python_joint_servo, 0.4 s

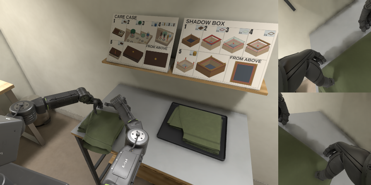R joints 80 9 -82 53 57 -66 53, 682 -19 36, -12 9 -99, 99 -5 -12, 54, tips 12 6 104, 18 73 105, 3 72 105, -11 73 102, -23 74 92. L joints 89 28 -101 63 79 -53 42, 686 161 36, -13 -9 -99, -99 1 12, 54, tips 13 -6 104, 18 -73 105, 3 -73 105, -11 -73 102, -23 -74 92. Torso joints 624. Base. Camera 17 -374 782, 75 26 -60, 30 -95 -3
right.servo_j([1.393, 0.149, -1.428, 0.934, 1.002, -1.151, 0.934])
right.gripper.move(0.054)
right.move_thumb(0.012, 0.006, 0.104)
right.move_index(0.018, 0.073, 0.105)
right.move_middle(0.003, 0.072, 0.105)
right.move_ring(-0.011, 0.073, 0.102)
right.move_little(-0.023, 0.074, 0.092)
left.servo_j([1.560, 0.485, -1.769, 1.092, 1.379, -0.917, 0.737])
left.gripper.move(0.054)
left.move_thumb(0.013, -0.006, 0.104)
left.move_index(0.018, -0.073, 0.105)
left.move_middle(0.003, -0.073, 0.105)
left.move_ring(-0.011, -0.073, 0.102)
left.move_little(-0.023, -0.074, 0.092)
torso.move(0.624)
base.move(0.000, 0.000, 0.000)

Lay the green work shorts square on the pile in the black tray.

right.servo_j([1.360, 0.139, -1.434, 0.909, 0.981, -1.115, 0.935])
right.gripper.move(0.055)
right.move_index(0.018, 0.072, 0.105)
right.move_little(-0.023, 0.075, 0.092)
left.servo_j([1.522, 0.475, -1.771, 1.072, 1.358, -0.884, 0.742])
left.move_index(0.018, -0.072, 0.105)
